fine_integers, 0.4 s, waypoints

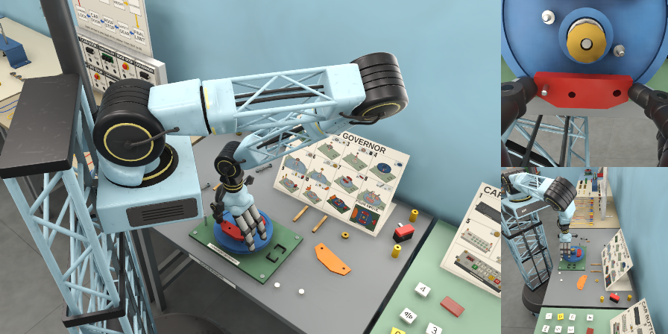R 286 163 95, -1 -2 -100, 64 -77 1, 94, tips 0 -61 176, 30 95 176, 0 56 178, -30 95 177. Base. Camera 132 -741 1151, 17 73 -66, 97 -22 0
28615,16276,9485,29385,10577,-306,9354,0,-6063,17620,3034,9475,17645,0,5621,17777,-3034,9470,17651,0,0,0

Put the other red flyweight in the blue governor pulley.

28749,16412,8379,29209,10506,-700,7878,0,-3865,17480,3034,9470,17650,0,2375,17361,-3034,9530,17612,1,1,1
